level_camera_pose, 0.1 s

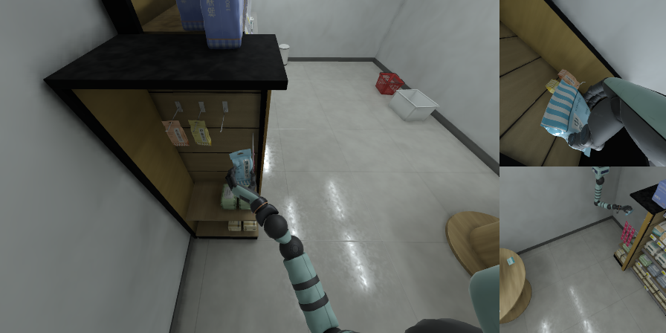R -29 530 386, 0 -13 99, -100 0 0, 56, tips 15 11 125, 24 81 126, 5 82 126, -13 75 122, -34 75 110. Base. Head -90 52. Camera 917, 0 79 62, 100 0 0
R493633347500487599400500500056t500500500i500500500m500500500r500500500l500500500 B500500500 E500500

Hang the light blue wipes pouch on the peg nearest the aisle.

R493633347500487599400500500041t500505500i500497500m500497499l500501500 B546500499
